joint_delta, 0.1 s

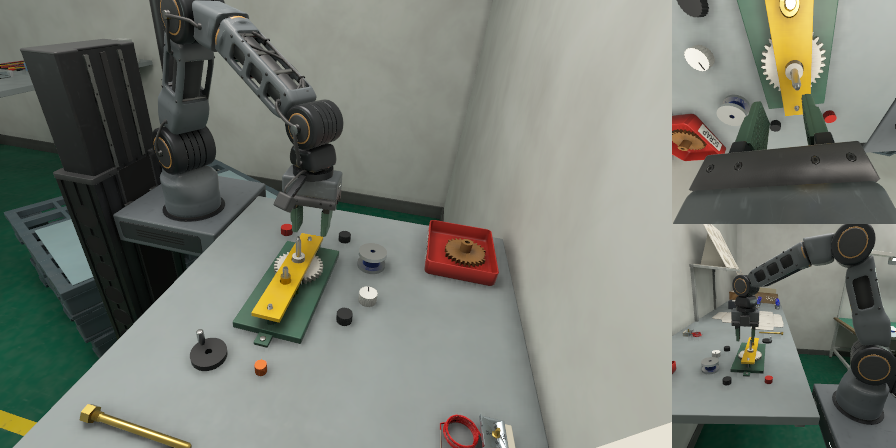R joints 26 16 103 -1 61 -118, 447 -189 114, -1 -1 -100, -100 -5 1, 43. Torso joints 479. Base. Camera 621 -750 482, -19 83 -53, 97 25 5

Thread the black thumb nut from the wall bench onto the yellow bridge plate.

R437506524500471538500 B500500500
